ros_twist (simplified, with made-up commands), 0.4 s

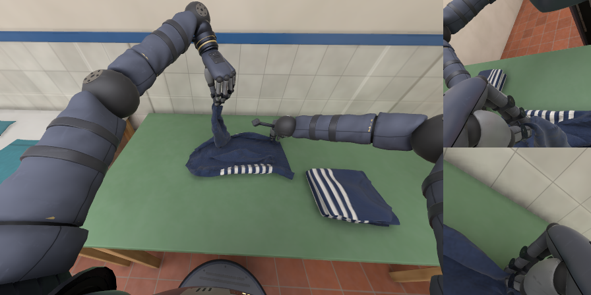R 693 -170 44, 19 -4 -98, 96 -19 20, 0, tips 15 40 125, 22 51 126, 6 49 126, -13 47 122, -28 49 109. L 571 77 283, -1 -2 -100, 72 69 -2, 0, tips 18 -40 125, 23 -53 126, 8 -50 127, -13 -47 121, -27 -49 109. Head 7 46. Camera 130 10 521, 69 8 -72, 12 -99 0

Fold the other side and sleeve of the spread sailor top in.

right_twist: {linear: {x: -0.017, y: -0.001, z: 0.003}, angular: {x: 0.00, y: -0.10, z: -0.04}}
right_gripper: {position: 0.001}
right_thumb: {thumb_x: 0.000, thumb_y: 0.000, thumb_z: 0.000}
right_index: {index_x: 0.000, index_y: 0.000, index_z: 0.000}
right_middle: {middle_x: 0.000, middle_y: 0.000, middle_z: 0.000}
right_ring: {ring_x: 0.000, ring_y: 0.000, ring_z: 0.000}
right_little: {little_x: 0.000, little_y: 0.000, little_z: 0.000}
left_twist: {linear: {x: -0.054, y: 0.005, z: -0.012}, angular: {x: 0.04, y: -0.05, z: -0.49}}
left_gripper: {position: 0.000}
left_thumb: {thumb_x: 0.000, thumb_y: 0.000, thumb_z: 0.000}
left_index: {index_x: 0.000, index_y: 0.000, index_z: 0.000}
left_middle: {middle_x: 0.000, middle_y: 0.000, middle_z: 0.000}
left_ring: {ring_x: 0.000, ring_y: 0.000, ring_z: 0.000}
left_little: {little_x: 0.000, little_y: 0.000, little_z: 0.000}
head: {pan: 0.00, tilt: 0.00}
